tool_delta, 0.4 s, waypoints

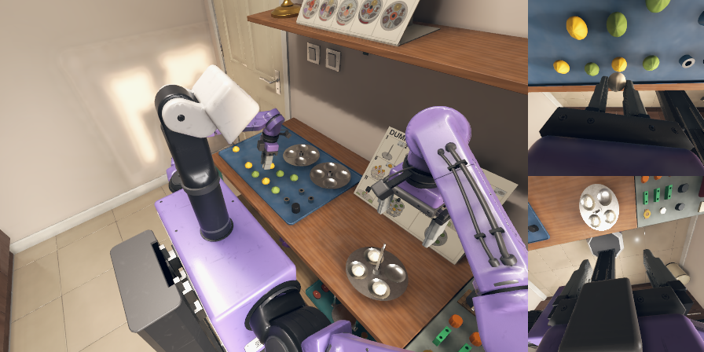R 239 465 359, 0 100 0, 55 0 -84, 94. L -69 755 941, -23 97 -7, 33 1 -94, 29. Base. Camera 863, -7 66 75, 99 10 0

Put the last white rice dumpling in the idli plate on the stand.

R500500500 L567655479502500512498 B500500500
